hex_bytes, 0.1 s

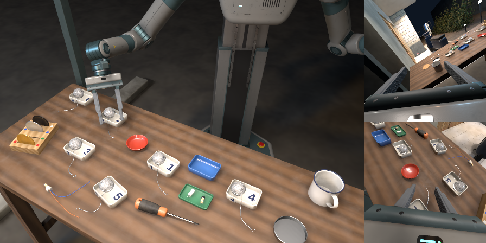R -265 746 848, 17 79 -58, -96 0 -29, 64. L 683 532 792, -61 19 -77, -69 34 63, 128. Base. Camera 817, 0 67 75, 100 0 0

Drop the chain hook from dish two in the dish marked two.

7F581783E7FD80D7FECF3800800800800800800000800800800
